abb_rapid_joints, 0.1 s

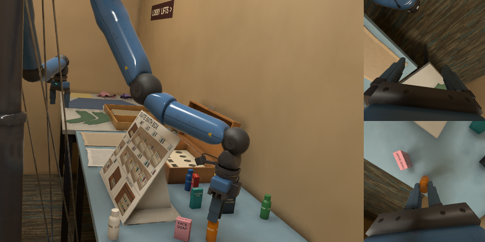R joints 90 29 51 -1 -87 -5, 72 -705 898, -2 12 -99, 100 9 -1, 20. L joints 28 18 85 0 -102 -28, 490 430 981, 0 0 -100, 0 100 0, 94. Torso joints 845. Base. Camera -782 -1047 1344, 85 48 -20, 51 -85 11
T_ROB_R: MoveAbsJ [90.5,29.1,51.2,-1.0,-87.0,-5.4], vmax, fine, tool0;
T_ROB_R: g_MoveTo 20.0;
T_ROB_L: MoveAbsJ [27.6,17.5,84.6,0.0,-102.2,-27.6], vmax, fine, tool0;
T_ROB_L: g_MoveTo 94.0;
Set_torso [845.0];
Set_base [0.0,0.0,0.0];

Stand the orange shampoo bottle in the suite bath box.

T_ROB_R: MoveAbsJ [90.5,28.5,53.6,-1.0,-88.9,-5.4], vmax, fine, tool0;
T_ROB_R: g_MoveTo 17.1;
